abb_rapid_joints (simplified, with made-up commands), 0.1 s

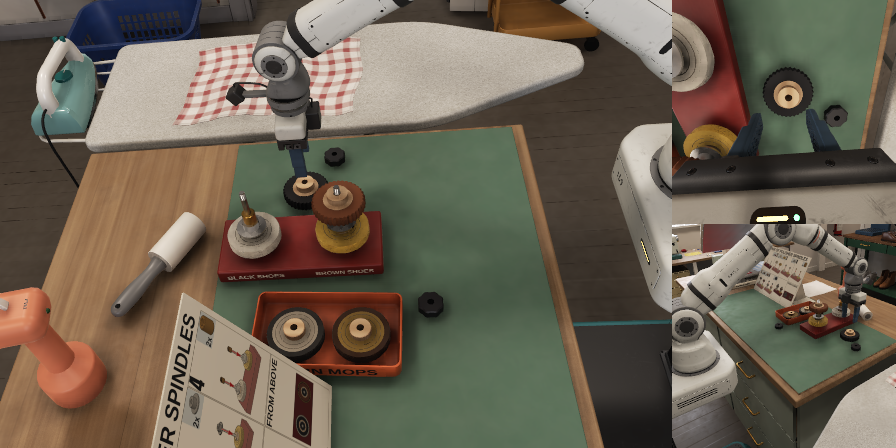R joints 7 49 74 0 57 -7, 711 -85 111, -1 -1 -100, 1 -100 1, 52. Torso joints 600. Base. Camera 542 739 903, 10 -64 -76, -99 -3 -10
MoveAbsJ [7.3,48.8,74.2,-0.4,57.3,-7.4], v10, fine, tool0;
g_MoveTo 51.9;
Set_torso [599.5];
Set_base [0.0,0.0,0.0];

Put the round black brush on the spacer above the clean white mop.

MoveAbsJ [7.8,51.7,73.8,-0.7,54.3,-7.8], v300, fine, tool0;
